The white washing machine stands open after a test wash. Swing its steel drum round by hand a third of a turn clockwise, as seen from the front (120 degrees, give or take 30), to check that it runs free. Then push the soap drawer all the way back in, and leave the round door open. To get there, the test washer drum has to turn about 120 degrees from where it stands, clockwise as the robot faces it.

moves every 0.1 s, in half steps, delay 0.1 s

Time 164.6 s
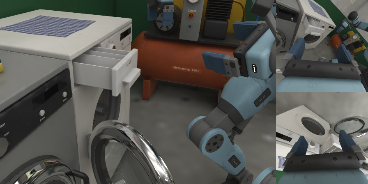C529 R527557492500600500546500411094e548511590 L547540370440514579568457559094e666568311

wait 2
R497502500501496501500
R494506500500492503500
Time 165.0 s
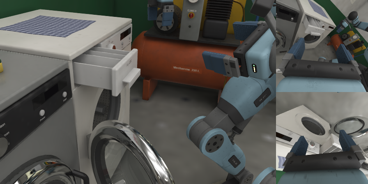C529 R527557492500600500546500411094e548511590 L547540370440514579568457559094e666568311

R490508499500488506500
R486510500501484507500e503514497
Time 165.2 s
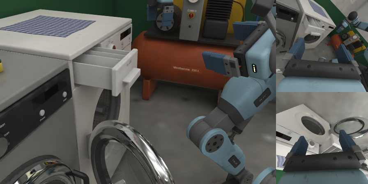C529 R526557492499600500549501413094e548511590 L546540370440514579568457559094e666568311

R482514499501478510500e506520497
R477518500503474511500e506522497
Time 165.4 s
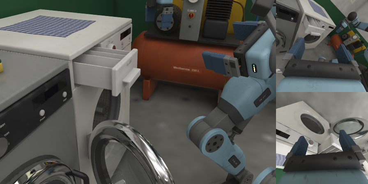C529 R524558492496600501554503416094e548513590 L547540370440514579568457559094e666568311

R475520500504468513500e506524497
R473522499507464516500e507528499
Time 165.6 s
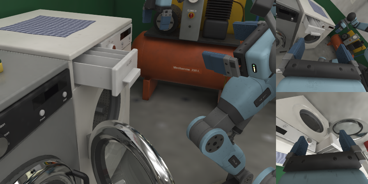C529 R522560492492600501562506422094e549515589 L547540370440514579568457559094e666568312

R472524500509462517500e508530494
R469526503510458518500e513532493
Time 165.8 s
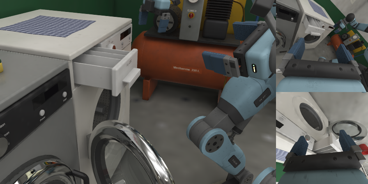C529 R519563492486599502572511431094e549518588 L546540370440514579568457559094e666568311

R468526504514454520500e514534494
R468528504519452521500e514536491
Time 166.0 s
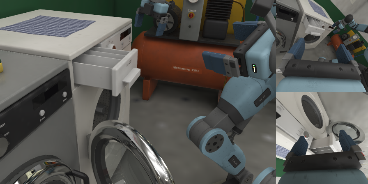C529 R515566492479598503581519444094e551522588 L546540370440514579568457559094e666568311

R468528504523452520500e515540490
R468528507526450520500e518538490
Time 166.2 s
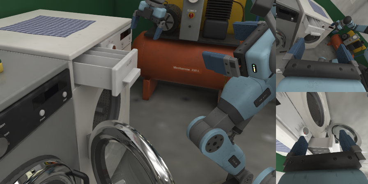C529 R512569493471596505588529462094e552526587 L547540370440514579568457559094e666568311

R468528510530448518500e523540491
R469528512535448518500e525544489
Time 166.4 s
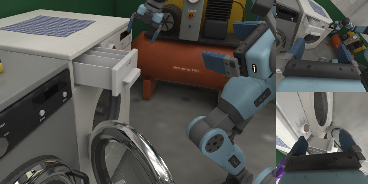C529 R508572494463593508591538482094e554530586 L546540370440514579568457559094e666568311

R472528512540448520500e528544488
R476526513543448517500e530542490
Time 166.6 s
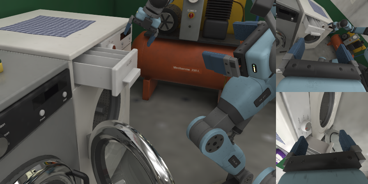C529 R504575495455589511589545506094e557535585 L547540370440514579568457559094e666568312

R479524516547450515500e531542488
R482522516551452514500e534542488
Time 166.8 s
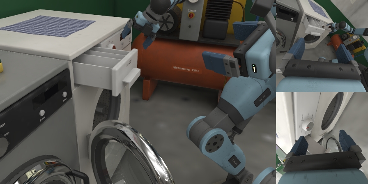C529 R502578496447583515582547531094e560539584 L546540370440514579568457559094e666568312

R486522517554454511500e535540487
R489520517558456510500e538538487
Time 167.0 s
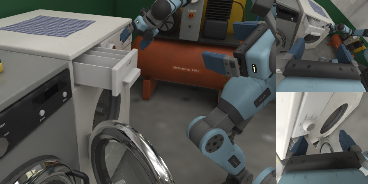C529 R500581498439577520572543555094e564544582 L546540370440514579568457559094e666568311

R492516517559460508500e538536487
R497516517559462505500e540534488
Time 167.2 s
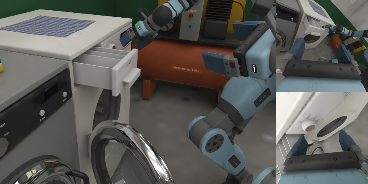C529 R498583500433569525560531574094e568548581 L547540370440514579568457559094e666568311

R502514516559466502500e540532488
R504512516561470501500e538530487
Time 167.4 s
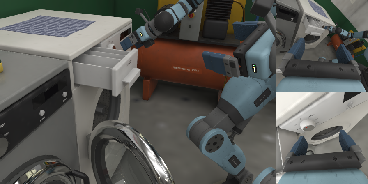C529 R498585502427562530547513587094e572552580 L546540370440514579568457559094e666568311

R507510516559472500500e538526487
R509508514558476498500e537524488
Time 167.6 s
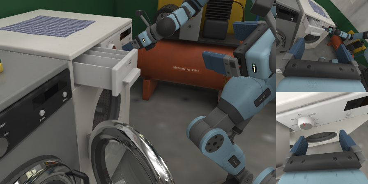C529 R498586504423554535536492593094e576555578 L546540370440514579568457559094e666568311

R510506513555480498500e535522487
R513506510554484497500e534520488
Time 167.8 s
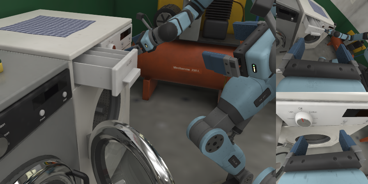C529 R499587505420546538527471592094e580557577 L547540370440514579568457559094e666568311

R513506510549486495500e531518491
R511504508544488495500e530516493
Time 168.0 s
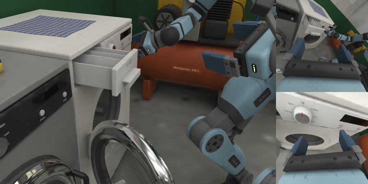C529 R501588507418539542521452585094e584560576 L547540370440514579568457559094e666568312

R511502506540490497500e527512493
R513502504534492497500e524510493
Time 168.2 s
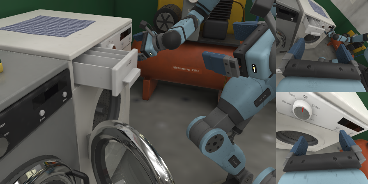C529 R502588508417533544516437576094e587561575 L546540370440514579568457559094e666568311

R510502504530494496500e520508494
R509502503524496496500e516506496
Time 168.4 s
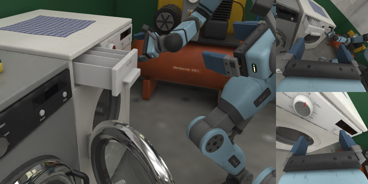C529 R503588508416528546512427568094e590562574 L547540370440514579568457559094e666568312

R507500501518496498500e511504497
R504500501511498500500
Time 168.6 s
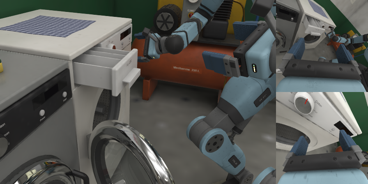C529 R504588508415525547510421560094e591563573 L546540370440514579568457559094e666568312

R501500501506500500500
hold
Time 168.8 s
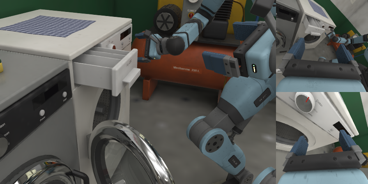C529 R505588509415523547509418557094e592563573 L547540370440514579568457559094e666568312

hold
R500502500 L500502500
R500506500e504508499 L500508500e500508500
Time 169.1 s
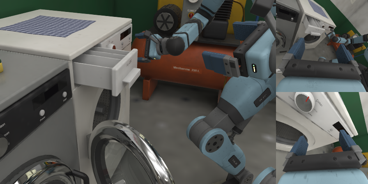C529 R505588509415523547509417556094e592563573 L546540370440514579568457559094e666568312

R500516500e504518499 L500516500e500518500
R500526500e501528501 L500524500e499526499
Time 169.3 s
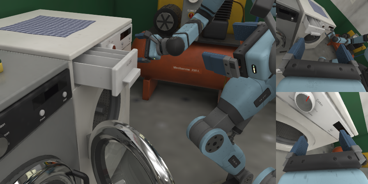C529 R505589509415523547509418556094e592564573 L547541370440514579568457559094e666569312

R500534500e500536500 L500534500e499534499
R500542500e500540500 L500542500e500540500
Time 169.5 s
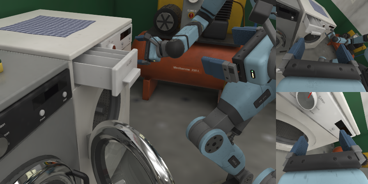C529 R505592509415523547509418556094e592567573 L547544370440514579568457559094e666571312

R500548500e501542499 L500550500e503544503
R500550500e501542499 L500550500e503544503
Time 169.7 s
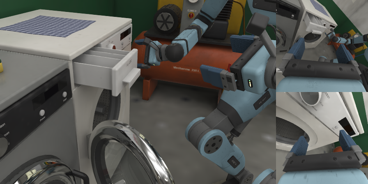C529 R505597509415523547509418556094e592572573 L547548370440514579568457559094e666576312

R500544500e500542500 L500544500e501542501
R500542500e500540500 L500542500e500542500
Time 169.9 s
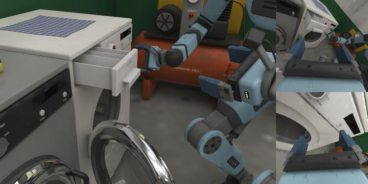C529 R505602509415523547509418556094e593576573 L547554370440514579568457559094e666581312

R500540500e500540500 L500538500e500540500
R500540500e500540500 L500540500e500540500
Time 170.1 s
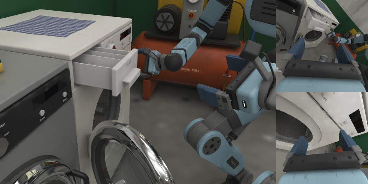C529 R505607509415523547509418556094e593581573 L547559370440514579568457559094e666585312

R500540500e500540500 L500542500e500540500
R500540500e500540500 L500540500e500540500
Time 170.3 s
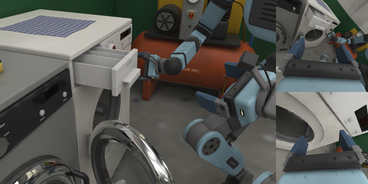C529 R505611509415523547509418556094e593585573 L547563370440514579568457559094e666590312

R500538500e500540500 L500536500e499538499
R500540500e500540500 L500538500e500540500
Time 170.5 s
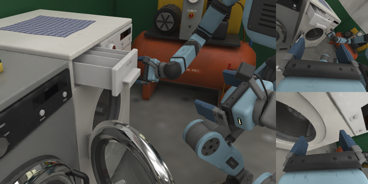C529 R505616509415523547509418556094e593590573 L547568370440514579568457559094e666594312

R500540500e500540500 L500540500e500540500
R500540500e500540500 L500542500e500540500
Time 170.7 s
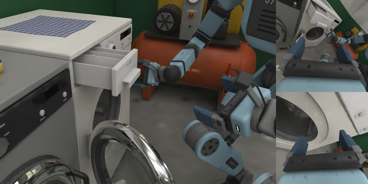C529 R505620509415523547509418556094e593594573 L547572370440514579568457559094e666599312

R500538500e500540500 L500538500e499540499
R500540500e500540500 L500538500e499540499
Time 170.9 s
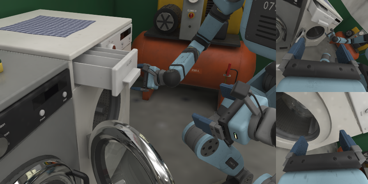C529 R505625509415523547509418556094e593599573 L547577370440514579568457559094e666603312

R500540500e500540500 L500540500e500540500
R500540500e500540500 L500540500e500540500
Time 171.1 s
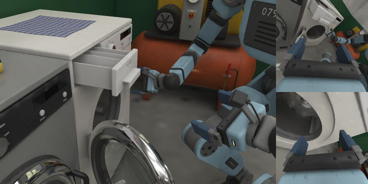C529 R505629509415523547509418556094e593603573 L547581370440514579568457559094e666608312

R500540500e500540500 L500542500e500540500
R500538500e500540500 L500540500e500540500
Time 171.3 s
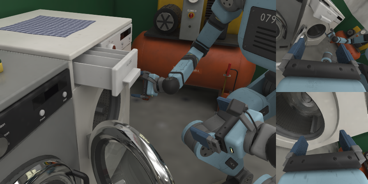C529 R505634509415523547509418556094e593608573 L547585370440514579568457559094e666612312

R500540500e500540500 L500540500e500540500
R500540500e500540500 L500538500e500540500
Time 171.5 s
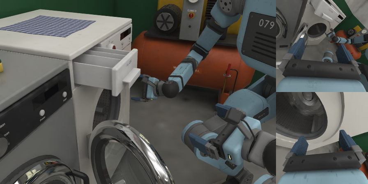C529 R505638509415523547509418556094e593612573 L547590370440514579568457559094e666617312

R500540500e500540500 L500538500e500540500
R500536500e499538501 L500536500e499540499
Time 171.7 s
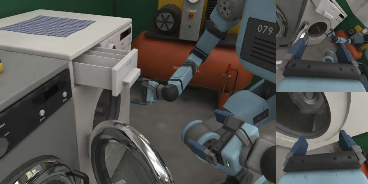C529 R505643509415523547509418556094e593617573 L547594370440514579568457559094e666621312

R500530500e500538503 L500530500e496538496
R500522500e500530503 L500522500e496530496
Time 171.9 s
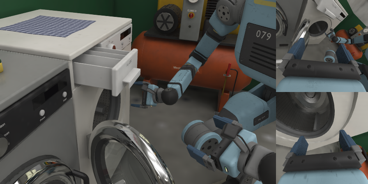C529 R505647509415523547509418556094e593621573 L547599370440514579568457559094e666626312

R500512500e499516501 L500512500e499516499
hold
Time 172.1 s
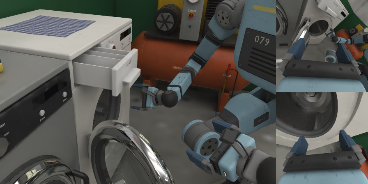C529 R505649509415523547509418556094e592625573 L547601370440514579568457559094e666629311

hold
hold
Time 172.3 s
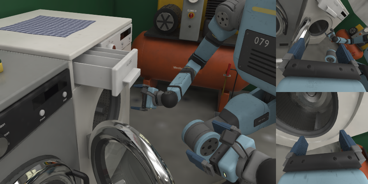C529 R505650509415523547509418556094e592625573 L547601370440514579568457559094e666630311

hold
hold
R492506503
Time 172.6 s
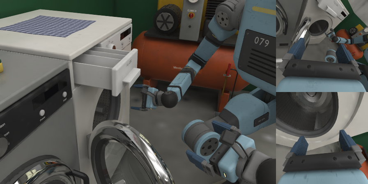C529 R505650509415523547509418556094e592625573 L547601370440514579568457559094e666630311

R477512506501504499500
R458522512503508497500
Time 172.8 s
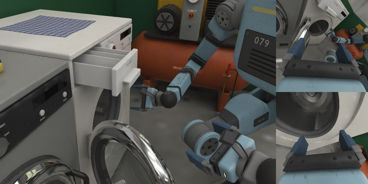C529 R503651509415523548509417556094e592625573 L547601370440514579568457559094e666630311

R442534519501512496500
R428542525501514496500
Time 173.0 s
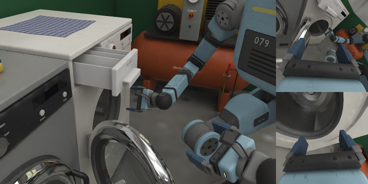C529 R498653511417523551510417554094e590627571 L547601370440514579568457559094e666630311

R418546529503516494500
R414548533503518494500
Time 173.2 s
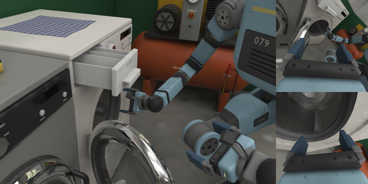C529 R489658514421524556512416553094e586629567 L547601370440514579568457559094e666630311

R414548536503518494500
R415550537501518493500
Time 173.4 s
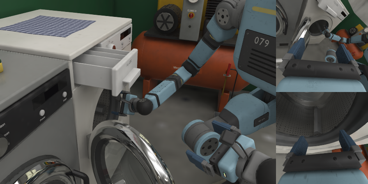C529 R480664518426525562514415551094e581632563 L547601370440514579568457559094e666630311

R417550539501518493500
R420550544503520491500
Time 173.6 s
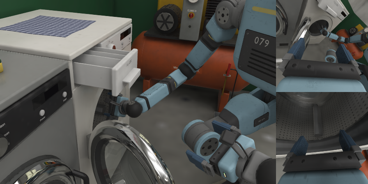C529 R470669522431526568516414549094e576634557 L547601370440514579568457559094e666630311

R421548549503520491500
R424550551500518492500
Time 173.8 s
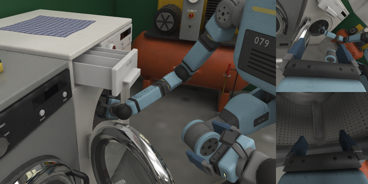C529 R461675527437527573517413547094e569635552 L547602370440514579568457559094e666630311

R428552556500518492500
R434552561501516493500
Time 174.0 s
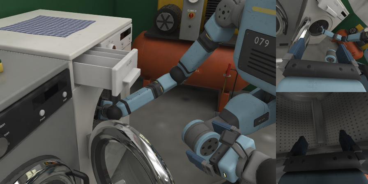C529 R453680533444529578518413545094e563635546 L547602370440514579568457559094e666630311

R440552564499514493487
R450550568499512493500
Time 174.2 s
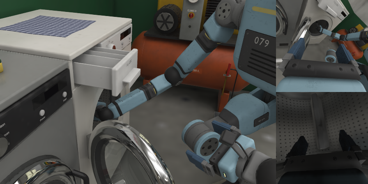C529 R446686540449530581518412543094e556634540 L547602370440514579568457559094e666630311

R462546567499510496481
R476536555500506497500
